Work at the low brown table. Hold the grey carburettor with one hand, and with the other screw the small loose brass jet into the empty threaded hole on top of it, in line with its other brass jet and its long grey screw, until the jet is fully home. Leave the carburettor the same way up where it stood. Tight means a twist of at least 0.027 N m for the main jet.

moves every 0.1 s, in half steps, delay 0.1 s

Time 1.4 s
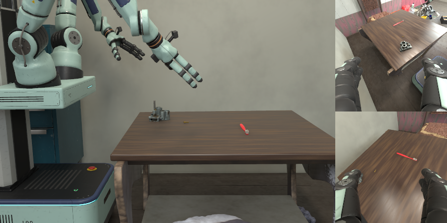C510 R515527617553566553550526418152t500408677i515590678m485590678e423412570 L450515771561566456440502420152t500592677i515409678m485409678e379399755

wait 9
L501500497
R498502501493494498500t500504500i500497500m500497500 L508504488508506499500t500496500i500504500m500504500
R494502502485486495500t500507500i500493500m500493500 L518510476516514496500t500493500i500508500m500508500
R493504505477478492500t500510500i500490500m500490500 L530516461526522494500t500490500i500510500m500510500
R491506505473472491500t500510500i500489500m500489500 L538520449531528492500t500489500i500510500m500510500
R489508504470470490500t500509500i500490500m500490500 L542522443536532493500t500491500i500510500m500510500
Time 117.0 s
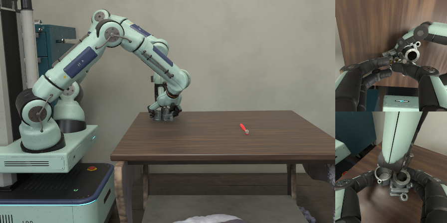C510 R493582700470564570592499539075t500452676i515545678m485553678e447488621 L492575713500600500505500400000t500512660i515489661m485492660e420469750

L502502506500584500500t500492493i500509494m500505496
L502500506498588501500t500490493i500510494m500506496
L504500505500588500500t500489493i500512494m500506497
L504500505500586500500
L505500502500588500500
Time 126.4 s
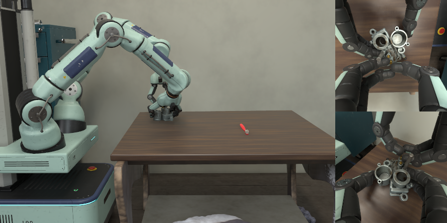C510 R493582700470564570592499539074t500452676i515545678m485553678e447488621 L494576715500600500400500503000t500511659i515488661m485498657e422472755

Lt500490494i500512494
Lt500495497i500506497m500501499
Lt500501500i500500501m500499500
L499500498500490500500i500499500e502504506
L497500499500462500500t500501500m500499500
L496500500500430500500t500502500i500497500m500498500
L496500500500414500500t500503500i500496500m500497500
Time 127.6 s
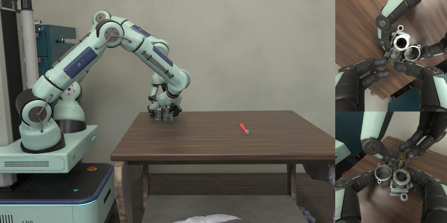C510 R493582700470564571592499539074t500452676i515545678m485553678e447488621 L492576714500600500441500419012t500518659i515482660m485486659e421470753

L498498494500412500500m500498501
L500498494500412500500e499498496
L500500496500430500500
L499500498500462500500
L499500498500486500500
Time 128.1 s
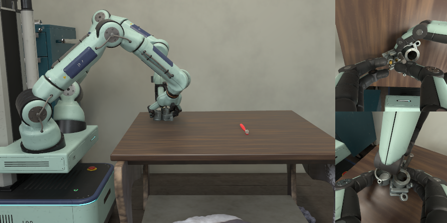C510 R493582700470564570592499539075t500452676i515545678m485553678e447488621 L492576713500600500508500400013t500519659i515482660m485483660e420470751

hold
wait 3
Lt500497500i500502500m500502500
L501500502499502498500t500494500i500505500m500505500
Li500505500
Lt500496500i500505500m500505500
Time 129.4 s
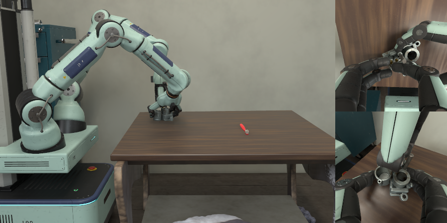C510 R493582700470564571592499539075t500452676i515545678m485553678e447488621 L492576714500600500500500400000t500512660i515489661m485492660e420469751

L502500506500588500500t500490493i500509494m500508495
L504500505500588500500t500490494m500506497
L504500505500586500500t500490494i500511494m500504498
L506500504500586500500t500490494
L505500502502588499500i500512494m500502499e508508514
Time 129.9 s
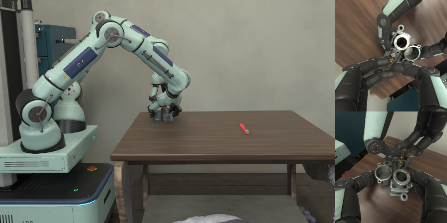C510 R493582700470564570592500539074t500452676i515545678m485553678e447488621 L492576715500600499430500428000t500511658i515488661m485497656e420470753

L507500502502588499500t500490494
L506500500500586500500
L506500500500576500500
L504500499500546500500
hold
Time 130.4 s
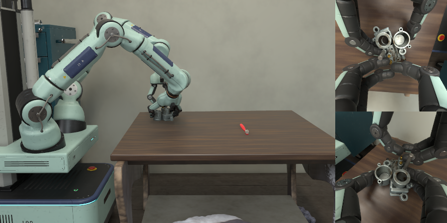C510 R493582700470564571592499539074t500452676i515545678m485553678e447488621 L494576716500600500400500496000t500511658i515488661m485497656e422472756

hold
Lt500491494
Lt500496498i500505498m500501500
Lt500501500i500500501m500499500
L499500498500490500500i500499500
L497500499500462500500t500501500m500499500
L496500500500430500500t500501500i500498500m500499500
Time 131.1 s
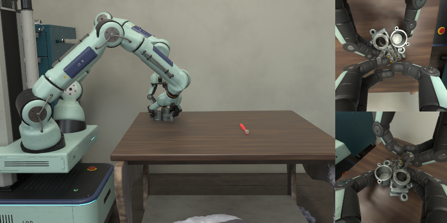C510 R493582700470564571592499539074t500452676i515545678m485553678e447488621 L494576715500600500400500501000t500512658i515488661m485497656e422472756

L495500498500414500500t500503500i500497500m500495501
L495500498498410501500t500507500i500494500m500490502
L495500498498410501500i500496499m500489502
L494500496500412500500t500504500m500492502
L496500495500412500500m500495502e496496495
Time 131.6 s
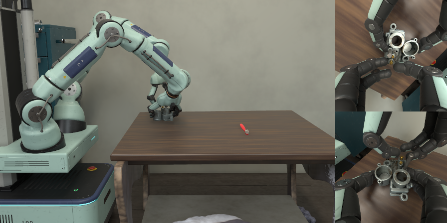C510 R493582700470564571592499539074t500452676i515545678m485553678e447488621 L493576715500600499424500435009t500518658i515483661m485488658e421470753

L496498495500412500500
L497500497500410500500
L497500493500412500500
L500500494500430500500
L501498497500462500500
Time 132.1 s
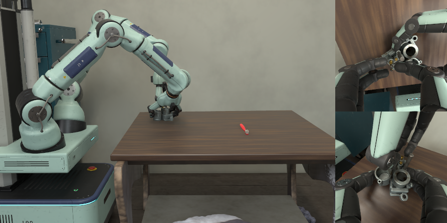C510 R493582700470564570592499539075t500452676i515545678m485553678e447488621 L492576713500600500500500400013t500519658i515483660m485484660e420469750

L500500500500486500500
hold
hold
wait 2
Lt500497500i500502500m500502500
Lt500494500i500505500m500505500
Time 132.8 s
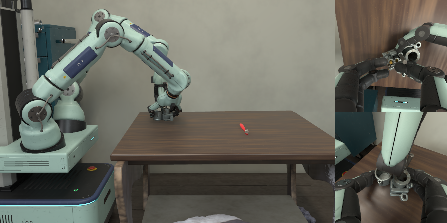C510 R493582700470564571592499539075t500452676i515545678m485553678e447488621 L492576713500600500511500401013t500519658i515483660m485484660e420469750

Li500505500
Lt500496500i500505500m500505500
L500498500500502500500t500497500i500505500m500505500
L500498500500508500500t500497500i500505500m500505500
L501500502500536500500t500496500i500501500
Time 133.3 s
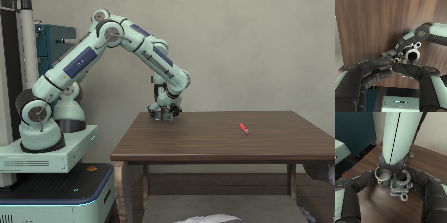C510 R493582700470564571592499539075t500452676i515545678m485553678e447488621 L492576713500600500509500400000t500512659i515489661m485490660e420469750

L501500504500566500500t500499498i500503498m500501499
L502502506500582500500t500494495i500507495m500504497
L502502506500586500500t500490492i500512493m500507495e505508513
L504500505500586500500t500488492i500512493m500508495
L504500505500586500500t500488492i500514493m500506497
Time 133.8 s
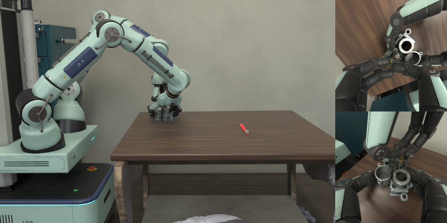C510 R493582700470564570592499539074t500452676i515545678m485553678e447488621 L492576714500600500450500413000t500511658i515488661m485497657e420470752

L505500502500586500500t500487492
L505500502500588500500m500504498
L507500502500588500500i500515492
L506500500500590500500e510510513
L506500500500580500500
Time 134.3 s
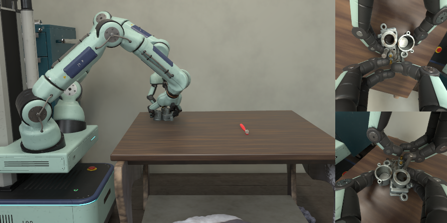C510 R493582700470564571592499539074t500452676i515545678m485553678e447488621 L493576715500600500403500474000t500511658i515488661m485498656e421471754

L504500499500548500500
hold
hold
L500500500500500500500
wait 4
L499500498500498500500t500493496i500508496m500502499
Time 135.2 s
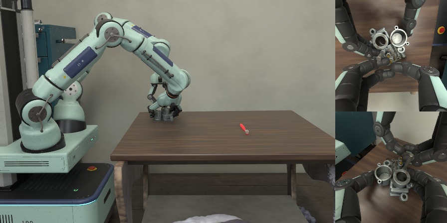C510 R493582700470564571592499539074t500452676i515545678m485553678e447487620 L494576716500600500400500504000t500511658i515488661m485498656e422472756

Lt500501500i500501500m500501500
L499500498500498500500i500499500m500499500
L499500498500492500500t500501500
L497500499500464500500t500501500i500498500m500498500
L495500498500432500500t500504500i500496500m500491502
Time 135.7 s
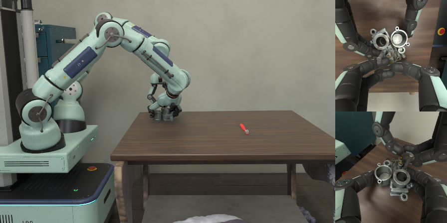C510 R493582700470564571592499539074t500452676i515545678m485553678e447487621 L494576715500600500400500501000t500512659i515488661m485498657e422472756

L495500498500414500500t500507500i500494499m500487502
L495500498500410500500t500506500i500496499m500488503
L495500498500410500500i500498499
L494500496500412500500
L496500495500414500500
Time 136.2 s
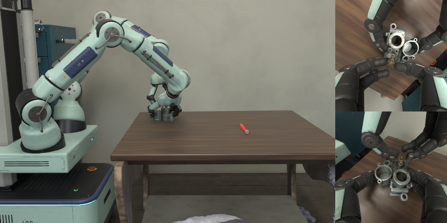C510 R493582700470564571592499539075t500452676i515545678m485553678e447488621 L493576715500600500429500429012t500518659i515483660m485484660e421470752

L497498497500436500500m500499500
L499498498500466500500
L499500498500488500500
hold
hold
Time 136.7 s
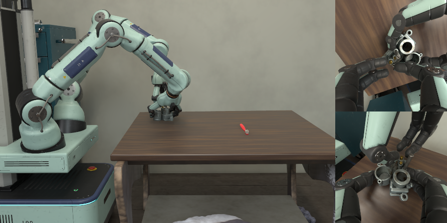C510 R493582700470564571592499539074t500452676i515545678m485553678e447488621 L492576714500600500462500408013t500519659i515483660m485483660e420469751

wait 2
Lt500497500i500502500m500502500
L501498502500502500500t500495500i500505500m500505500
Lt500495500
L500500500500502500500t500496500i500505500m500505500
L500500500t500496500i500505500m500505500
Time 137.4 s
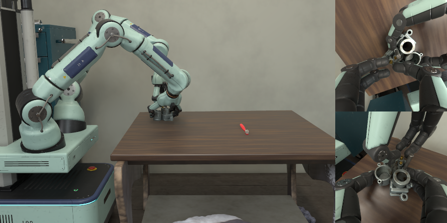C510 R493582700470564571592499539074t500452676i515545678m485553678e447488621 L492576714500600500461500408004t500514659i515487660m485488660e420469751

L500500500500502500500i500505500m500505500
Lt500496500i500501500m500504500
L500500500500506500500t500499498i500502498m500501499
L501502502500524500500t500494495i500507496m500504497
L501502504500544500500t500490492i500511493m500507495e502506512
